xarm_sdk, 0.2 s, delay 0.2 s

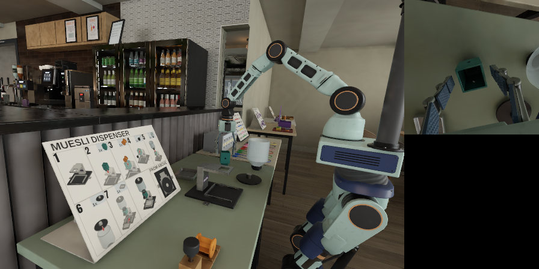R 568 -73 90, -1 0 -100, -84 -54 1, 84. Base. Camera 82 965 383, 52 -83 -17, -84 -54 5
arm.set_servo_cartesian([568.4, -72.9, 89.5, 179.7, 0.2, -57.2])
arm.set_gripper_position(520)
base.move(0.0, 0.0, 0.0)

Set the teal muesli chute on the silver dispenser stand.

arm.set_servo_cartesian([568.7, -73.2, 83.9, 179.8, 0.1, -57.2])
base.move(-0.1, -0.1, 0.0)
